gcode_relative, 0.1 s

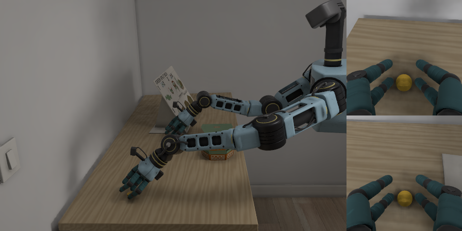R 733 -19 39, 70 20 -69, 28 -96 0, 38, tips 19 -27 131, 19 27 131, -19 27 131, -19 -27 131. L 707 513 29, 70 21 -68, 28 -96 0, 38, tips 19 27 131, 19 -27 131, -19 -27 131, -19 27 131. Base. Camera 167 1572 633, 31 -91 -29, -95 -31 -6

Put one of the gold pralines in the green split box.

T1 G91 G1 X-0.7 Y-0.1 Z-1.6
T2 G91 G1 X0.5 Y0.1 Z-0.3 A0.0 B0.0 C0.0 S38.5
